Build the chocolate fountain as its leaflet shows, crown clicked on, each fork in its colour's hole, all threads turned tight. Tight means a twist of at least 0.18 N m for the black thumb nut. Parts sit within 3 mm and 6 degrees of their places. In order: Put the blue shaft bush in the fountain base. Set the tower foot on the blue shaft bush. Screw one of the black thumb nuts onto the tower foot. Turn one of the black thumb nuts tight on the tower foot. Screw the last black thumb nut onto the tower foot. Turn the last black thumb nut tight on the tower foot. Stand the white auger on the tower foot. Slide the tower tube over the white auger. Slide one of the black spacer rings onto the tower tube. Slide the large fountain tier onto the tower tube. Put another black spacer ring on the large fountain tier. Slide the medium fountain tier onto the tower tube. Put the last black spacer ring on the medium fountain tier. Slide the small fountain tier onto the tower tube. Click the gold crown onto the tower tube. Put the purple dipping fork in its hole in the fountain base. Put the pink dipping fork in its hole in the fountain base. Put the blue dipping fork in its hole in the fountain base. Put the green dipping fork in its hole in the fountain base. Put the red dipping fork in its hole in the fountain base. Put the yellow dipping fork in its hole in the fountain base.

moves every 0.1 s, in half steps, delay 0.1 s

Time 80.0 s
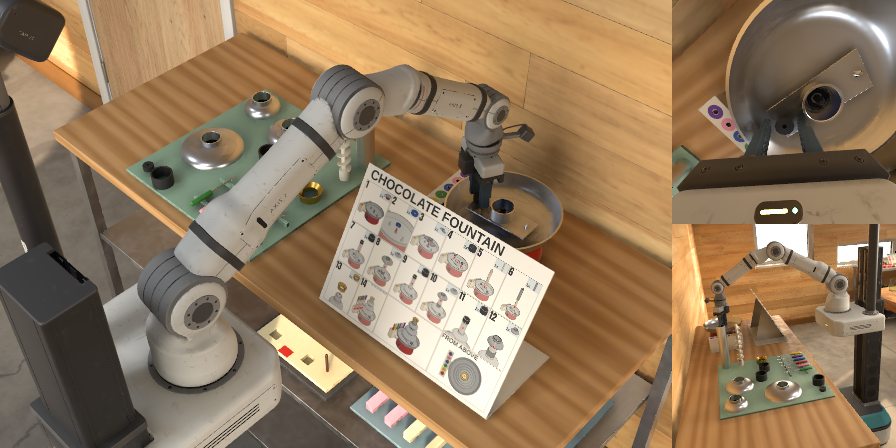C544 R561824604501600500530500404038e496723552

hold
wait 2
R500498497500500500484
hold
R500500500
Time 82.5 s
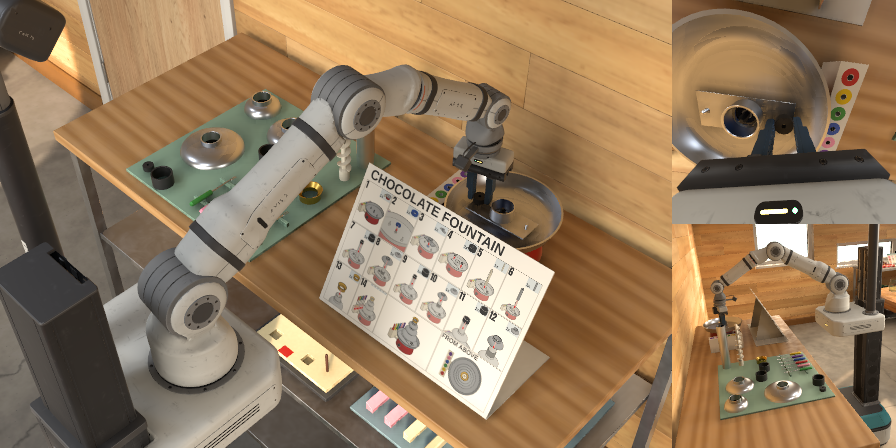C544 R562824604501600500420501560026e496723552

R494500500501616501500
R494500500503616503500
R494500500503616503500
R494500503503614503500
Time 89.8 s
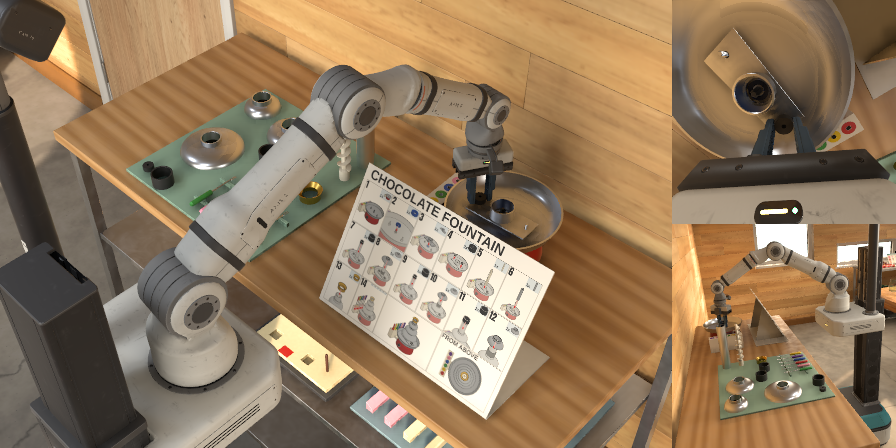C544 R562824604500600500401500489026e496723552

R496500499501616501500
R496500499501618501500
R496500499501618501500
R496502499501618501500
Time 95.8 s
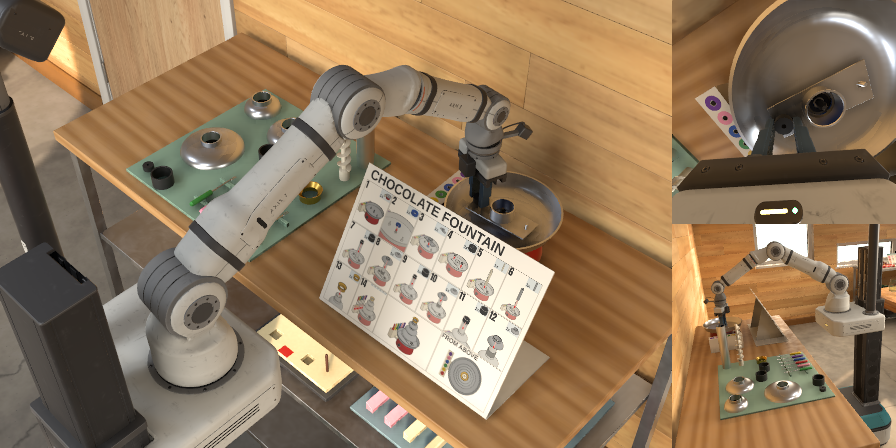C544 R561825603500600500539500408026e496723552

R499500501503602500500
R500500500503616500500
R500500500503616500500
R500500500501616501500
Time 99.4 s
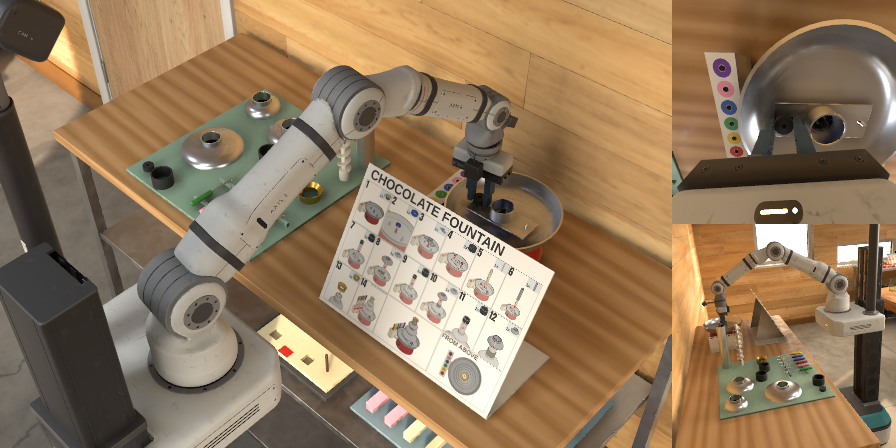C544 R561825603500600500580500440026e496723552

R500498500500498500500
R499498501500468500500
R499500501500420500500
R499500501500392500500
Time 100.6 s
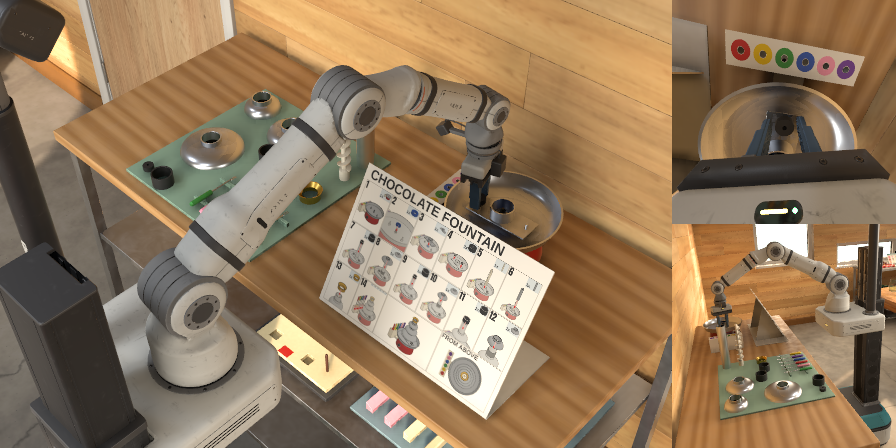C544 R561825603501600500538500593036e496723552

R500500500499384501500
R500500500499384499500
R499498499499382499500
R499498499499382499500
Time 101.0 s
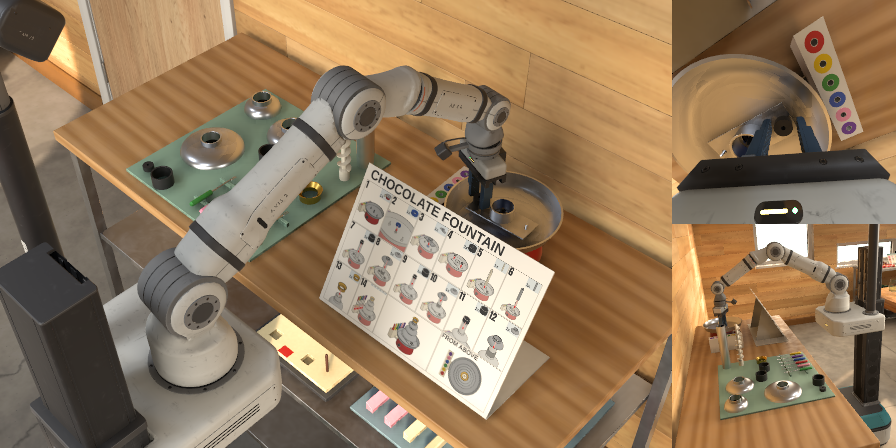C544 R561825604501600500452500588036e496723552

R500500500499384501500
R500500500497384500500
R500500500499382499500
R500498500500382500500
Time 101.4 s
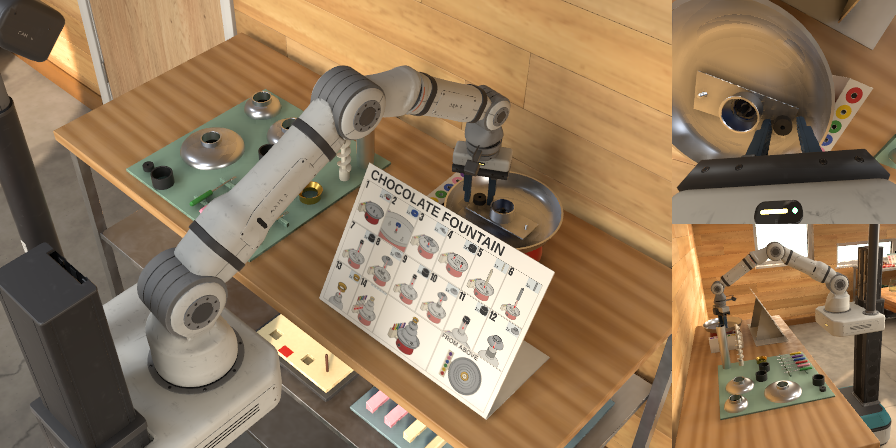C544 R561825603500600500402500518036e496723552

R501498499499384501500
R500500500499384499500
R500500500499382499500
R499498499499382499500
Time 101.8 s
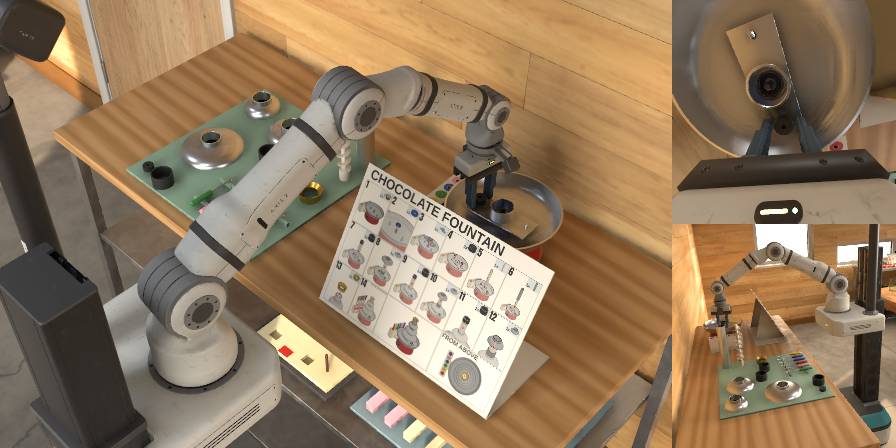C544 R561825603500600500424500435036e496723552

R500500500499384499500
R500500500499384501500
R500500500499384501500
R500500500500414500500
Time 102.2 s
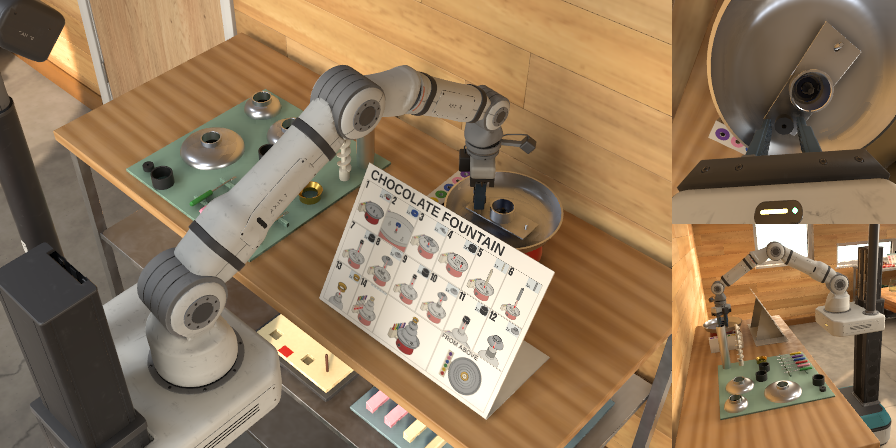C544 R561825603501600500491500400036e496723552

R499498499500460500500
hold
hold
R500500500500502500486
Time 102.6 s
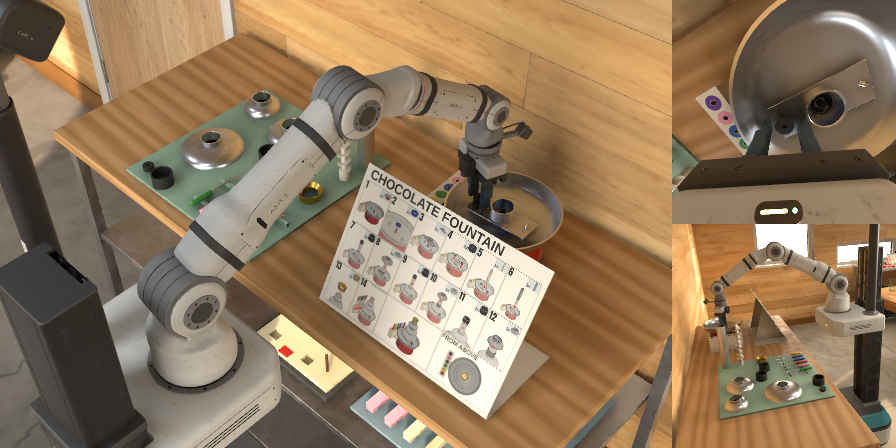C544 R561825603500600500540500408036e496723552

hold
hold
hold
hold
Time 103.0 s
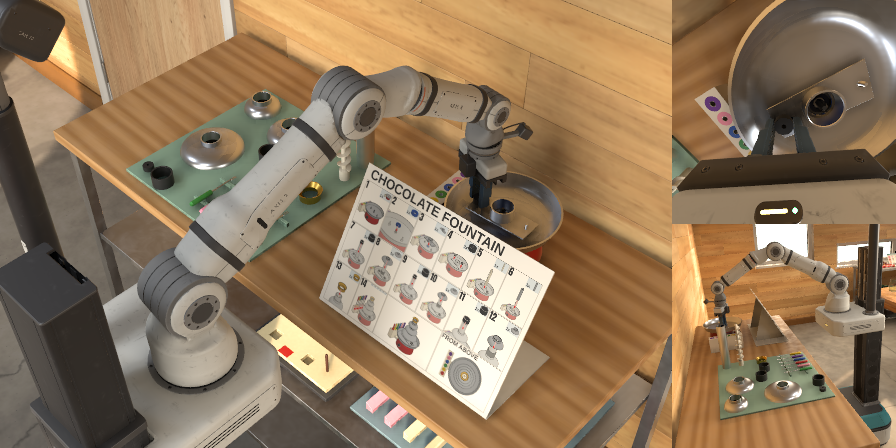C544 R561825603500600500540500408026e496723552

R499500501501530499500
R499500501501578499494
R499500501501608501500
R499500501503616500500
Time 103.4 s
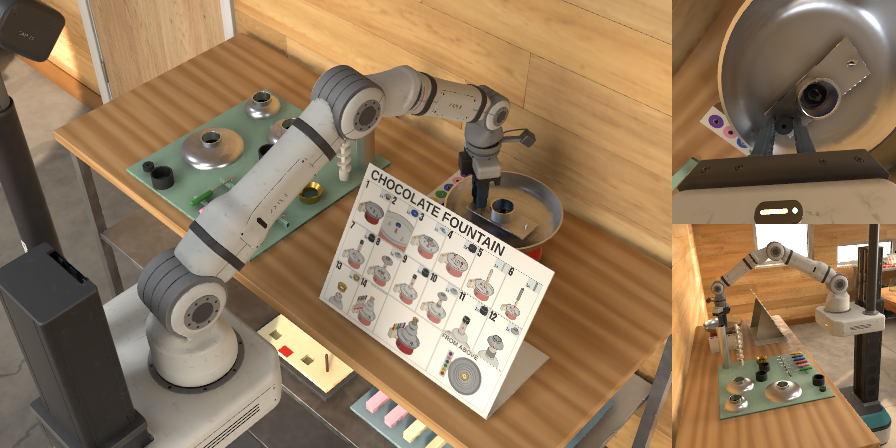C544 R561825603501600500503500400026e496723552

R500500500503616500500
R500500500503618500500
R499500499503618500500
R499500499503618500500
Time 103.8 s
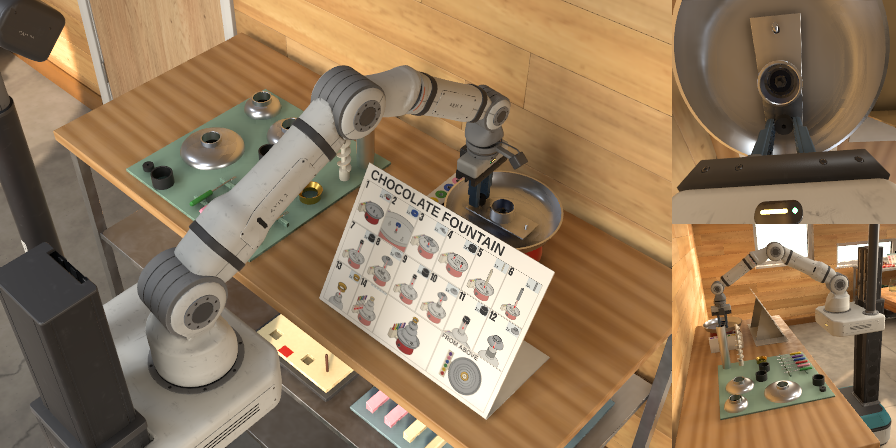C544 R561825604500600500424500435026e496723552

R499500499503618500500
R499500499503616500500
R497500497500616500500
R497500497501618501500
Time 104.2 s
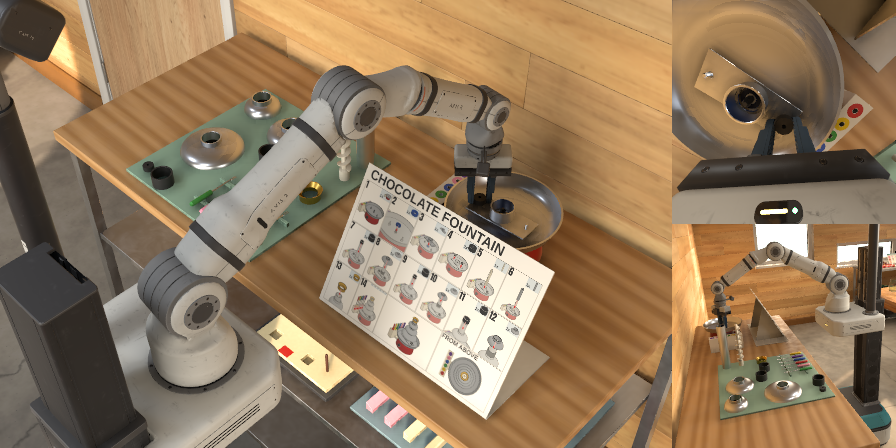C544 R562825604501600500401501517026e496723552

R496500499501618501500
R496500499501618501500
R496500499501616501500
R496500499501616501500
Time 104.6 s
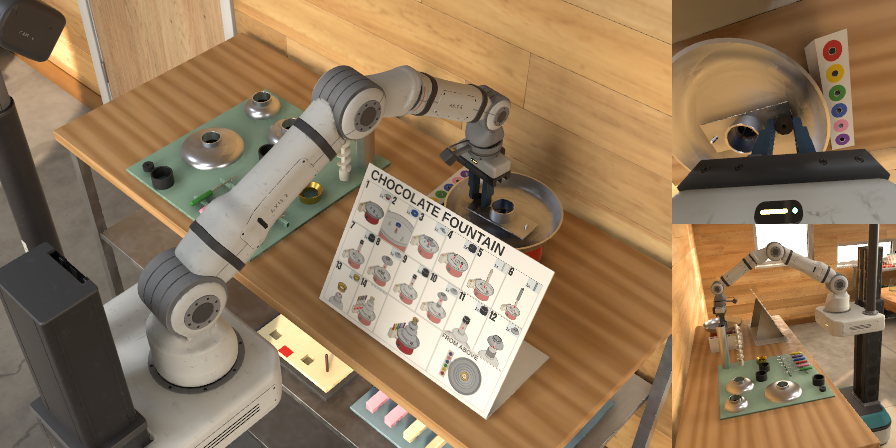C544 R562825604501600500451501587026e496723552

R494500500503618500500
R494500500504618501500
R494500500504616501500
R496500501504616501500
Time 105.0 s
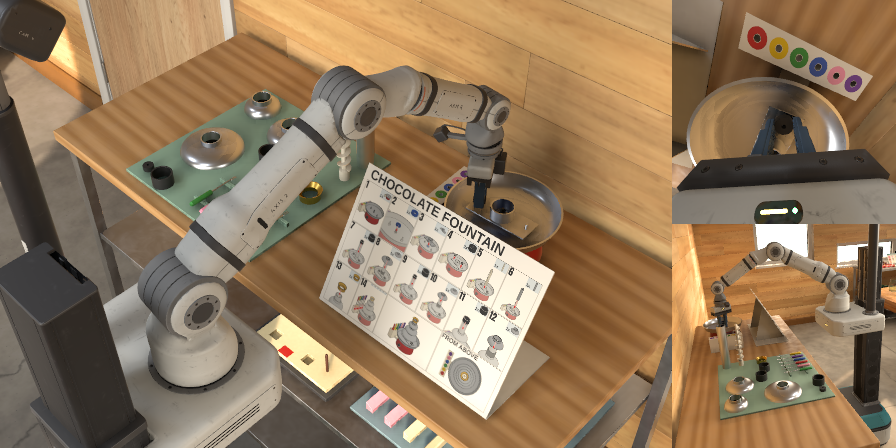C544 R562825603501600499537500593026e496723552

R496500501503618500500
R496500501503618500500
R496500501503616500500
R497500503503616500500
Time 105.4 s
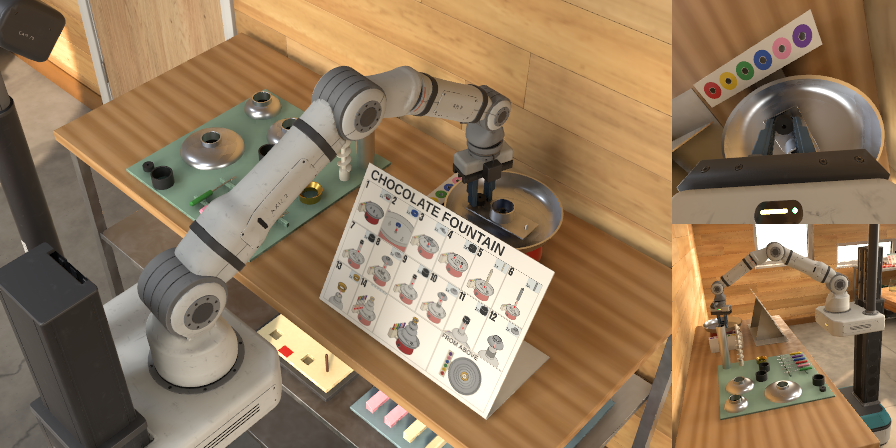C544 R562825603500600499595500531026e497724552

R497500503503618500500
R497500503503618500500
R497500503503586500500
R497500503501538499500
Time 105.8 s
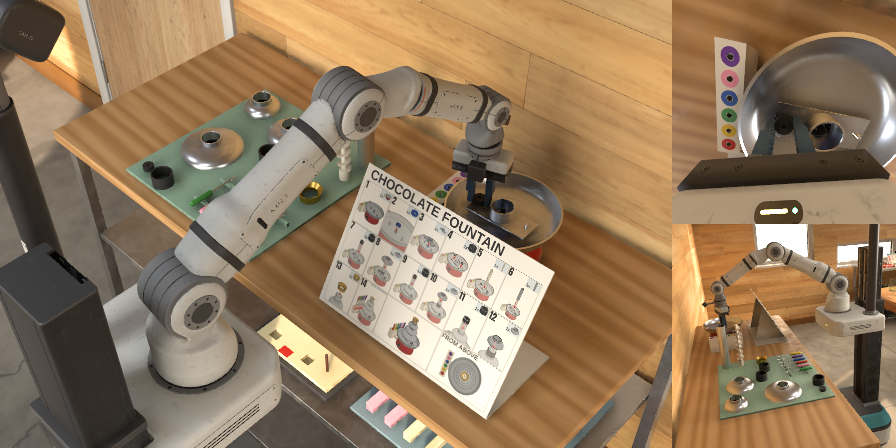C544 R561825603500600499585500448026e497724552

hold
hold
R500500500500500500500
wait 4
R500500500500500500510
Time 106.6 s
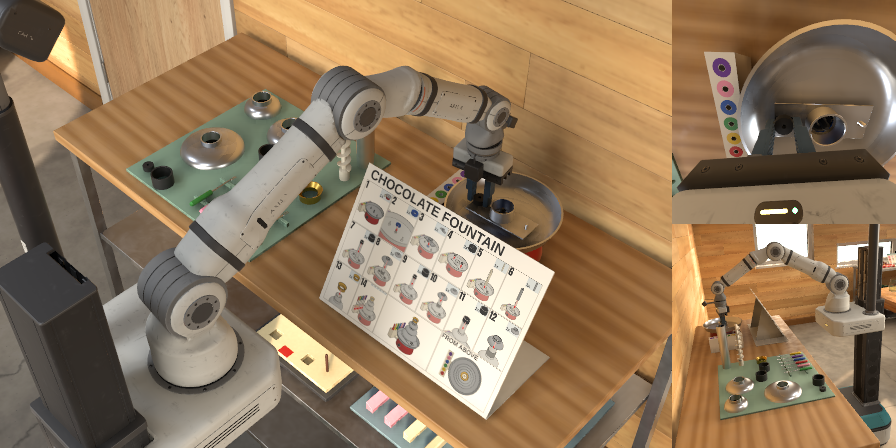C544 R561825603500600500580500440025e496723552

hold
hold
hold
R499498501500480500500
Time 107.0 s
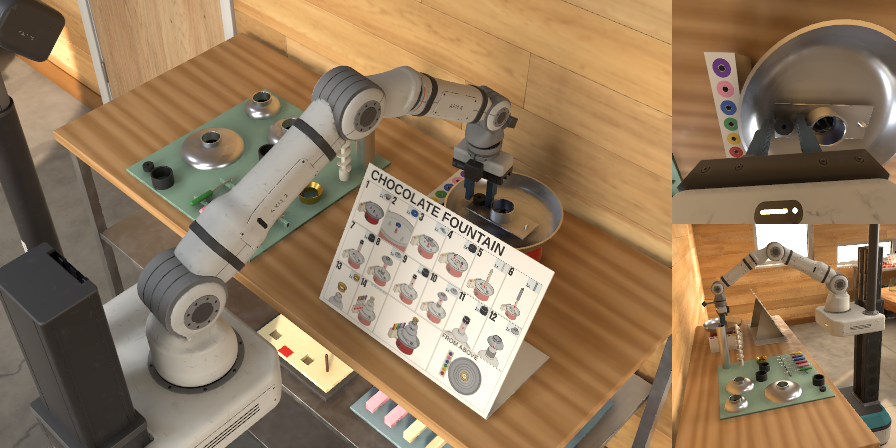C544 R562825603500600500580500440035e497724552

R499500501500438500500
R499500501500408500500
R500500500500398500500
R500498500499396499500
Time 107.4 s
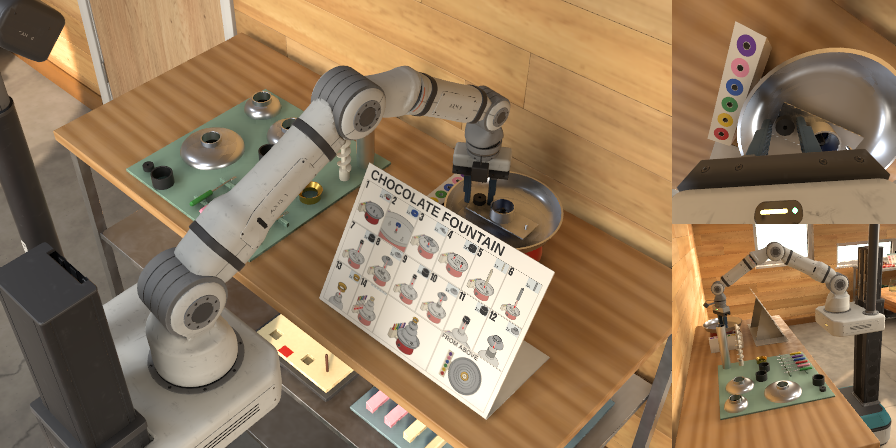C544 R561825604500600500597500476035e496723552

R500498500499396499500
R500500500500396500500
R500500500499396501500
R499500499497396500500
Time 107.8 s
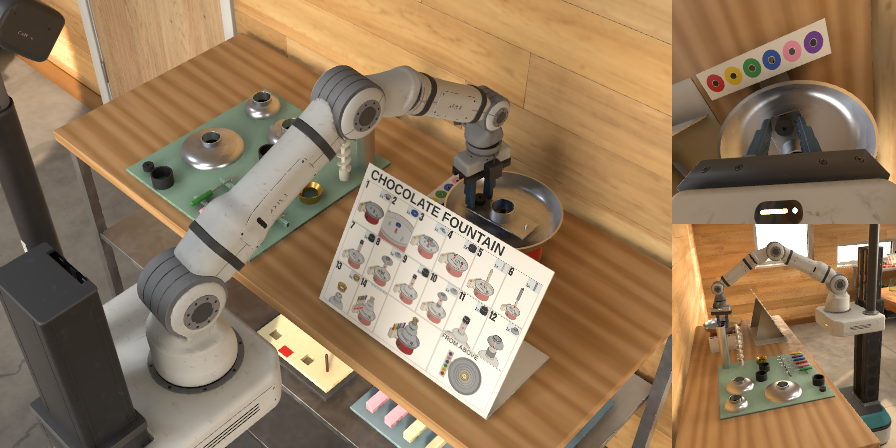C544 R561825604500600500580500560035e496723552

R500500500499396499500
R500498500500396500500
R500498500499398501500
R500500500497398500500
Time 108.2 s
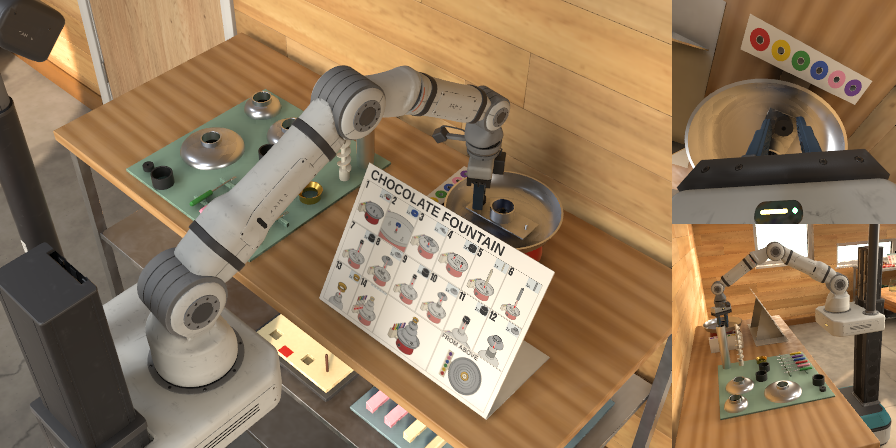C544 R561825604500600500514500599035e496723552

R499500499499396499500
R499500499500396500500
R500498500500396500500
R500500500499416499500
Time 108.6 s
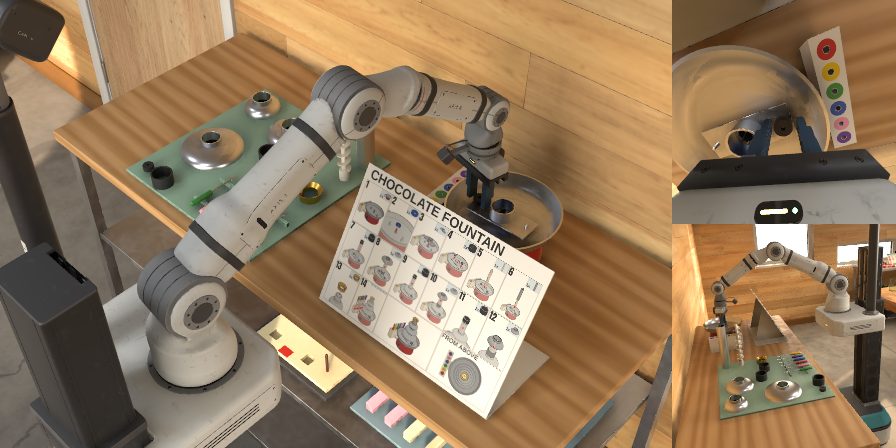C544 R561825603500600500440500580035e496723552

R500500500499458499500
R500498500500488500500
hold
hold
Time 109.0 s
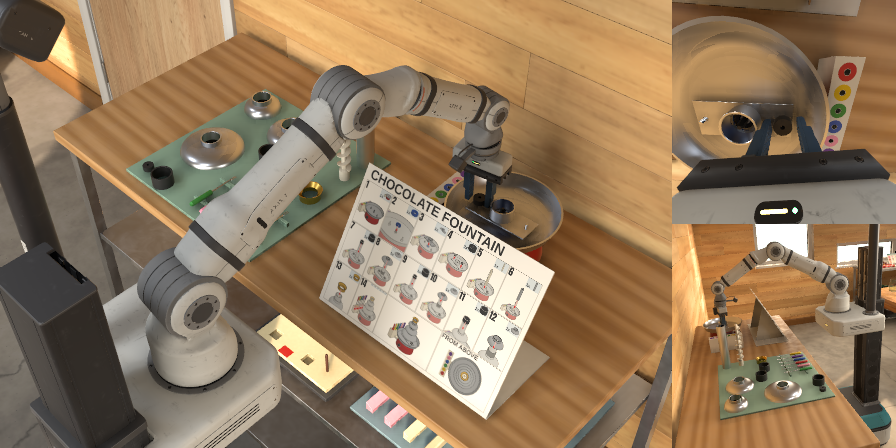C544 R561825604501600500419500559035e496723552

R499500499500502500483
hold
R500500500
hold
hold
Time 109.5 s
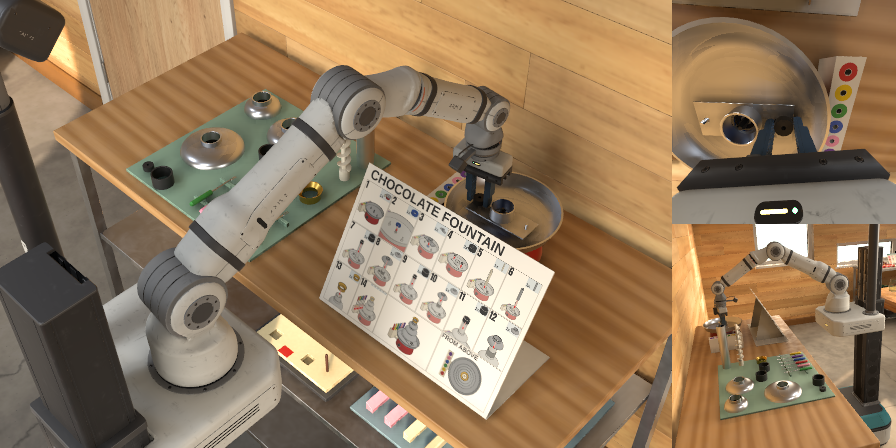C544 R562825603501600500420500560026e496723552

hold
R497498503500516500500
R497498503500554500490
R497498503501582501500
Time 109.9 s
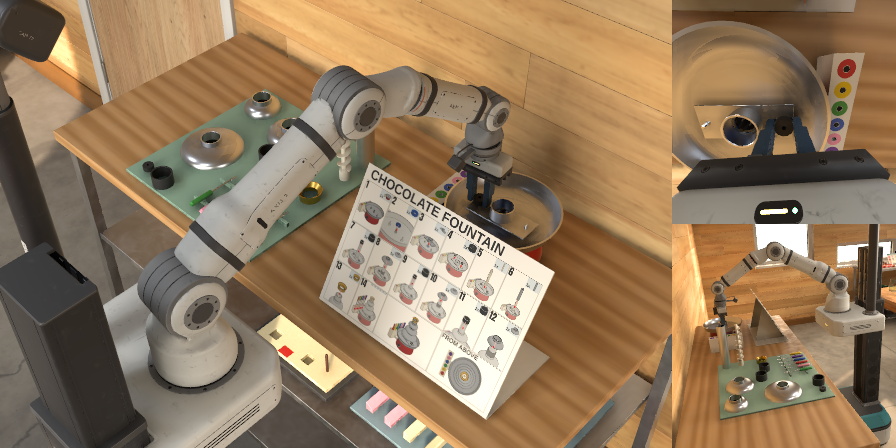C544 R562825603501600500426500567025e496723552

R499498501501590501500
R499498501501592501500
R499498501503594500500
R499498501503592500500
